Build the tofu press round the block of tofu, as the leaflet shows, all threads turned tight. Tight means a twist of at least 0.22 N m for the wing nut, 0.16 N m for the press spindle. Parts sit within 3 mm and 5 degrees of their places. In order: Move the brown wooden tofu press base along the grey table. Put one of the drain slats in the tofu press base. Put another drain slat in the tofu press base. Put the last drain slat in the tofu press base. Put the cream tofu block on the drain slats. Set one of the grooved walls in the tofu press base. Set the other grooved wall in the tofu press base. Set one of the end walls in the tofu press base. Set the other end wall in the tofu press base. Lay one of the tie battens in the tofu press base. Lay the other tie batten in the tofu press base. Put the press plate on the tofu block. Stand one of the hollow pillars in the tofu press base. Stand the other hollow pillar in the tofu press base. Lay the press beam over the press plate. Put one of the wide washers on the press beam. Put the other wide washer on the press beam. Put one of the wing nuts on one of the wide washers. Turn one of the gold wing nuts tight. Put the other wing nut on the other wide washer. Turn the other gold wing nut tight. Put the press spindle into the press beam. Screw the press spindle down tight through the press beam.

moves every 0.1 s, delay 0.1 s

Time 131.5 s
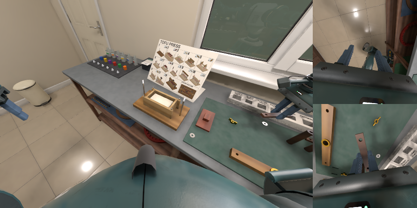C547 R610581312500600500493500600017e633538241 L386568295500600500587500549060e364537226

R438493520500482500500
R439493520500483500500
R439493520500482501500
R438493520500482501500e481488550
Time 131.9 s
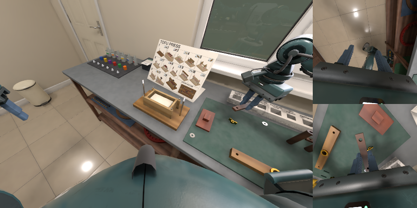C547 R583578321500600500466500594017e629535262 L386568294500600500587500549060e364537226

R438493520500482500500
R439493520500482500500
R439494520500482501500
R439494520500482501500
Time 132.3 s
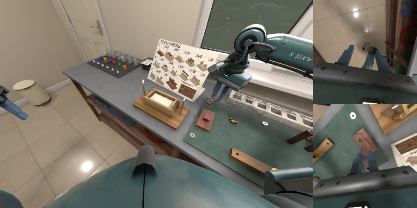C547 R555575330500600500441501581017e615529285 L386567294500600500587500549060e364537227

R440495519500482500500e458490541
R443497517501483500500
R454504514501487500500
R467514511500491501500
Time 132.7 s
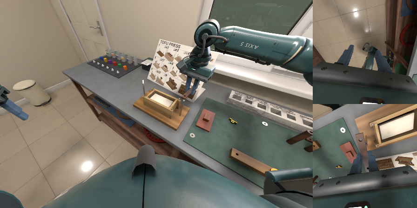C547 R533574336501600500424501565017e601527299 L386568295500600500587500549060e364537226

R479528508500494501500
R486538505501496500500
R492534503501497500500
R496523501
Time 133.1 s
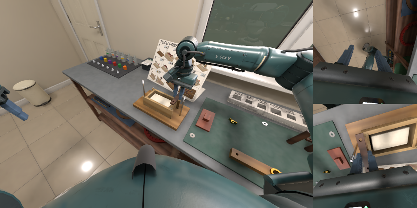C547 R524587339501600500419501558017e591532305 L386568294500600500587500549060e364537226

R499512500
hold
hold
hold
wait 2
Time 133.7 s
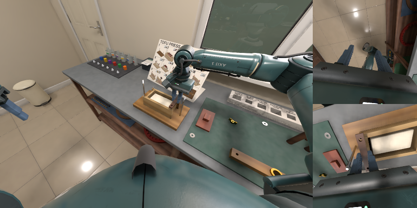C547 R523592340500600500418500558017e591535305 L386568294500600500587500549060e364537226

R500502501
R501504501499499500500
R501506500
R501506500
R501506500500500501500
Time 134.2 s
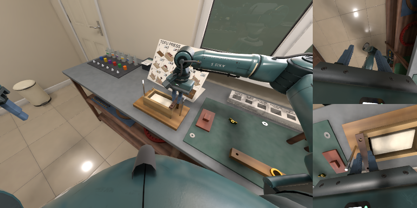C547 R524593340500600499418501557017e591535305 L386568294500600500587500549060e364537226

R500505500
R500505500
R500505500
R500505500
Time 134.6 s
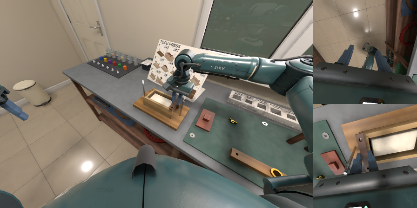C547 R524596340499600499418500557017e591537305 L386568294500600500587500549060e364537226

R500504500
R500504500
R500503500
R500502500
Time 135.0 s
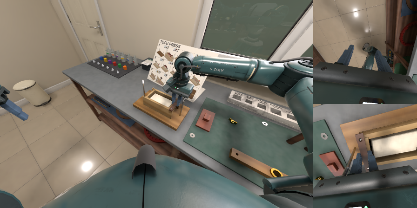C547 R524598340499600499418500557017e591538305 L386568294500600500587500549060e364537226

hold
hold
R500501500500500500513
R500500500
hold
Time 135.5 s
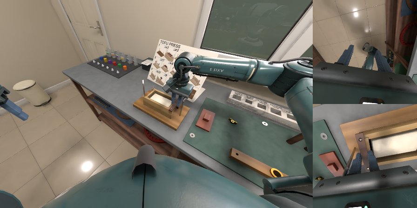C547 R524598340499600499418500557024e591538305 L386568294500600500587500549060e364537226

hold
hold
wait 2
R500489500
R500477500
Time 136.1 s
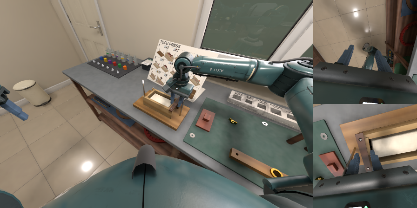C547 R524598340499600499418500557030e591538305 L386568294500600500587500549060e364537226

R500465500
R501458499e499478499
R505463498500502500500
R512474496500504500500
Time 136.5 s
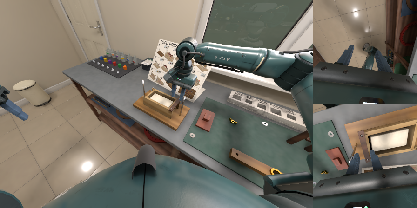C547 R524584340499600500418500557030e591531305 L386568294500600500587500549060e364537226

R526486493499507500500
R539495490499510500500
R550501487500514500500
R557504484500516499500
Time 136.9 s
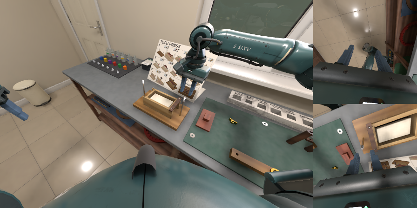C547 R535576337499600499424500565030e600528299 L386568294500600500587500549060e364537226

R560506483500517499500
R560506483500517500500
R559506484499517500500
R559506484499517499500
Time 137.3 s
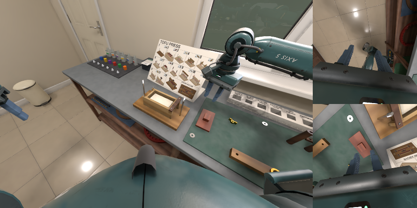C547 R564579329499600500446500584030e622533276 L386568294500600500587500549060e364537226

R560506483500517499500
R560506483500517499500
R560506483500517500500
R560506484500517500500
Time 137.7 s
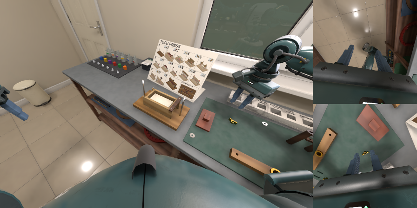C547 R591581321500600500470500595030e631536255 L386568294500600500587500549060e364537226

R561506483500517499500
R560506483499517499500
R560506483500517500500e502505470
R558506484500516500500e501507475 Le500501501
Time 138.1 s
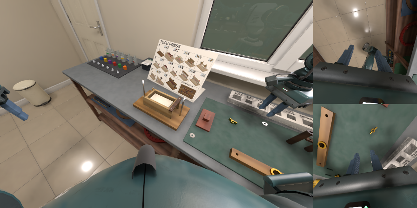C547 R614584314500600500493500600030e633537242 L386568294500600500587500549060e364537226

R559506484500517499500
R559506484500517499500
R560506483500517500500
R559505484500516500500
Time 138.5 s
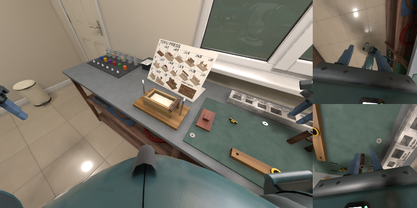C547 R644586306499600500523500597030e633539231 L386567295500600500587500549060e364537227

R558506485500516499500
R557507485500516499500
R549511487500514499500
R541517490500512499500
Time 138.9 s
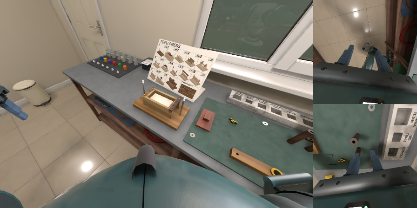C547 R667589299499600500543501590030e633538232 L386567294500600500587500549060e364537227

R534527493500510499500
R529534494500508499500
R521528496500505499500
R513518498501504499500
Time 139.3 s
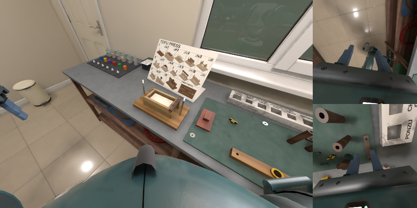C547 R683600295499600499557501582030e633538239 L386567294500600500587500549060e364537227

R507510500
R502503500500500500500
hold
hold
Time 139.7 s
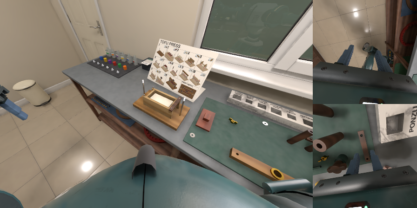C547 R687605294500600500560500580030e633538242 L386567294500600500587500549060e364537227

hold
hold
R500509500
R500518500
R501522500
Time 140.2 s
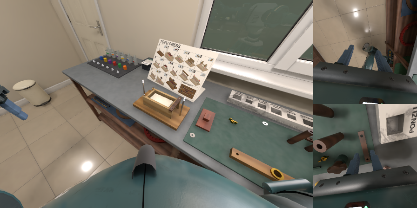C547 R687607294500600500560500580030e633539244 L386567294500600500587500549060e364537227

R501522500500501500500
R500518500
R500513500
R500507500
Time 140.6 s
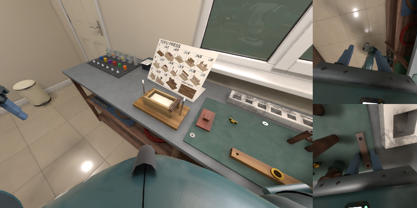C547 R687616294500600500561500579030e632540246 L386567294500600500587500549060e364537227

hold
hold
R500499500500500500470
hold
hold
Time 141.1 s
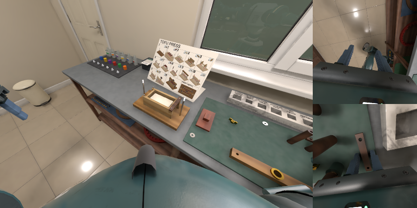C547 R687617294500600500561500579028e632540247 L386567294500600500587500549060e364537227

hold
hold
hold
R498490501500499500500
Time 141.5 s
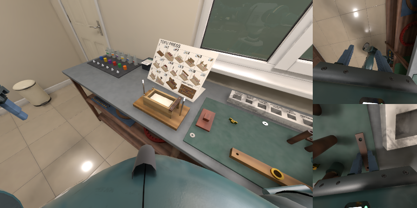C547 R687617294500600500561500579017e632540247 L386567294500600500587500549060e364537227

R493478502500498500500
R483467504500496500500
R474459506500493500500
R467454508500492500500
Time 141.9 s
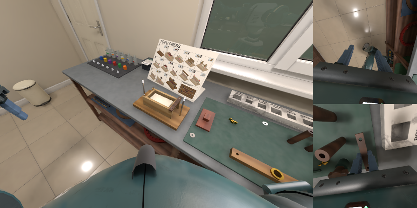C547 R681606296500600500557500582017e633538241 L386567294500600500587500549060e363537227

R464455509500491501500
R460466511499490501500e501500489
R456479512499489501500e500503493
R448488514500487501500
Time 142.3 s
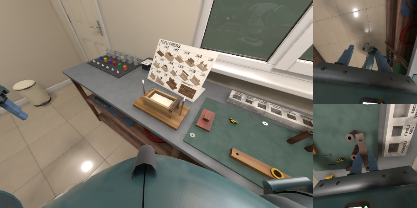C547 R665589300500600500544500590017e633537232 L386567295500600500587500549060e364537227

R441492516500485501500
R439495517499484501500
R437495517499484501500
R437495517500485501500
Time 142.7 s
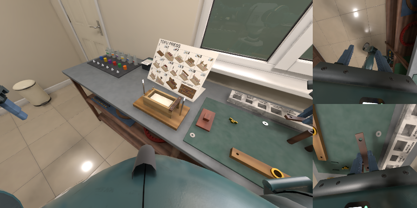C547 R639585307500600500523500597017e633537231 L386567294500600500587500549060e364537227

R438494517500485501500
R438494517500484501500
R438494517500484501500
R438494516500484500500
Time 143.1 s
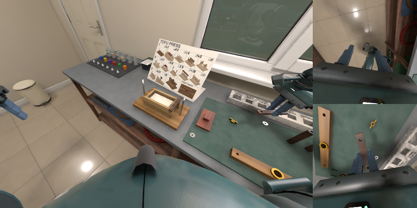C547 R612582314500600500499500600017e633537240 L386567294500600500587500549060e364537227

R439494516500485500500e491499541
R439494517499485501500e489495546 Le500499499
R440494517500485501500
R439493517500484501500
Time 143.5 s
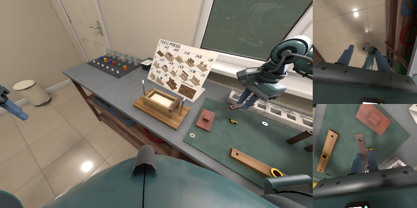C547 R585580322500600499476501597017e630537259 L386567294500600500587500549060e364537226

R438494516500484500500
R439494517500485500500e470495549
R440494517500485501500e465491546
R439494516500484501500e460492544
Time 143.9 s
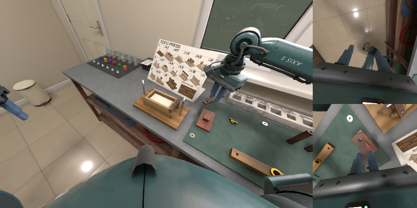C547 R557577329500600499453501588017e618535282 L386567294500600500587500549060e364537226

R439495516501484501500
R438497517501484501500
R439501517500485500500
R439506516500485500500
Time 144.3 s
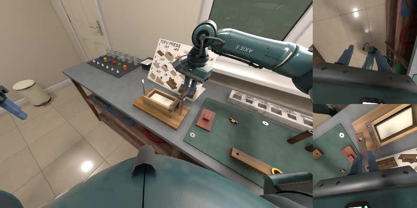C547 R527575338500600499431501572017e593531304 L386567294500600500587500549060e364537227

R440510516501485501500
R440511516501485501500
R441510517500485501500
R444510516500486501500
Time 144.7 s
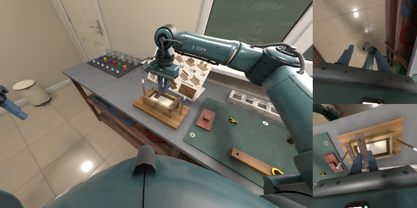C547 R503579344500600499418501557017e574532311 L386567294500600500587500549060e363537227

R451510514501487500500
R464508510501490500500
R477505507501494501500
R489502505
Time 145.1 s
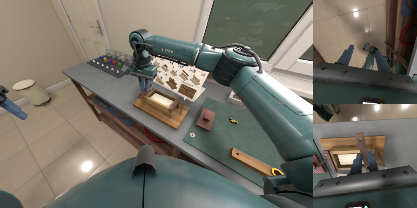C547 R484582349500600499409501542017e552533314 L386567294500600500587500549060e364537227

hold
R501500500500500500500
R501500500
B501501499
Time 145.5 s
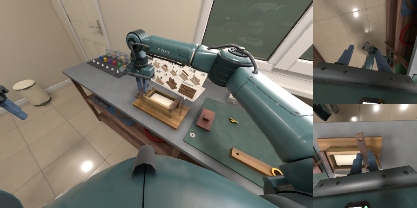C547 R482582349500600499409500540017e548534314 L386567294500600500587500549060e364537227

B503505493
B508512483
B515520472
B520526464
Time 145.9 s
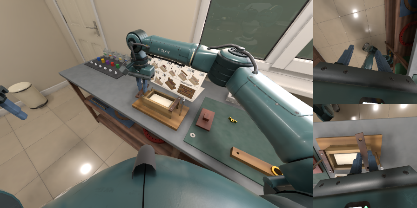C547 R482582350500600500409500540017e548534314 L386567295500600501587500549060e364537225

B521528460
B521527461
B518524465
B514520472
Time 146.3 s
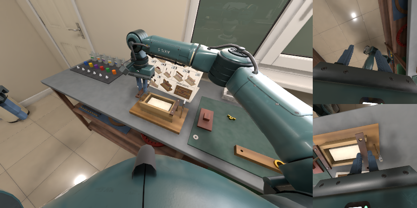C547 R482583349500600499409500540017e549534314 L386567294500600500587500549060e364537227

B508512483
hold
hold
hold
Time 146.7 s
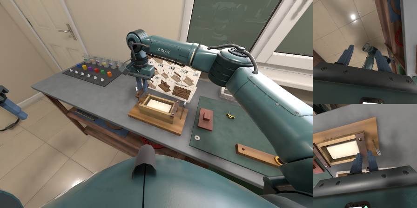C547 R482583349500600499409500540017e548534314 L386567294500600500587500549060e364537227

hold
hold
hold
R500509500
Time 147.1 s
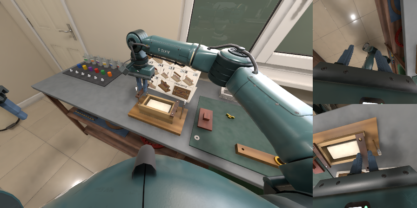C547 R482582349500600499409500540017e548534314 L386567294500600500587500549060e364537227

R501518500
R501521501
R500518500
R500511499
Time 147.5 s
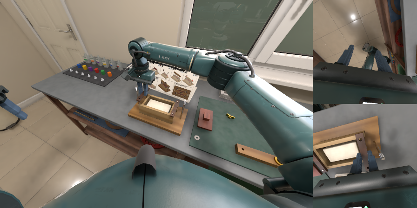C547 R482590350500600499409500541017e549537314 L386567294500600500587500549060e364537227

hold
hold
hold
R499501501
R499503501500500499500
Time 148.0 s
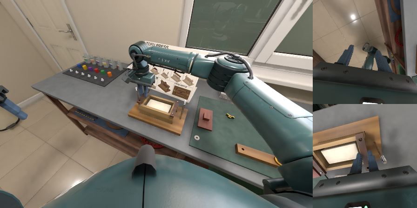C547 R482591349500600499409500540017e549538314 L386567294500600500587500549060e364537227

R500505500
R500506500501500499500
R500506500
R500506500
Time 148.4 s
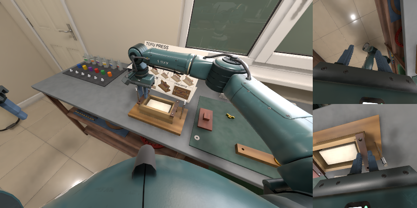C547 R482594350501600500409501540017e548539314 L386567294500600500587500549060e364537227

R500505500
R500504500
R500504500
R500504500
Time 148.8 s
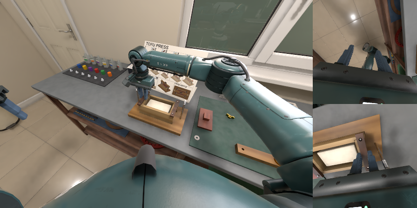C547 R482596350501600500409501540017e548540314 L386567294500600500587500549060e364537227

R500503500
R500502500
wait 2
R500500500500500500513
hold
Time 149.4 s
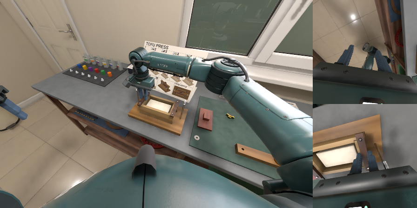C547 R482597350501600500408501540017e548541314 L386567295500600500587500549060e364537227

hold
hold
hold
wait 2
R500488500
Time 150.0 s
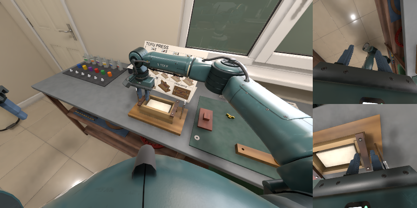C547 R482597350501600500409501540030e548541314 L386567294500600500587500549060e364537227

R500476500
R500464500
R502458499
R506464498
